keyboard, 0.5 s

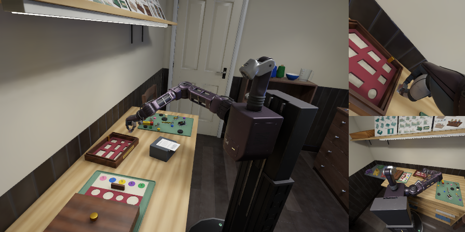R -217 579 1056, -12 98 17, -93 -17 32, 2, tips 13 29 104, 13 50 105, 5 38 53, -9 35 47, -18 35 43. Base. Camera 669, 3 41 91, 100 -8 0

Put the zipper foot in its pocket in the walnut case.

> a34 f40 s27 i2 q2 j1 x2
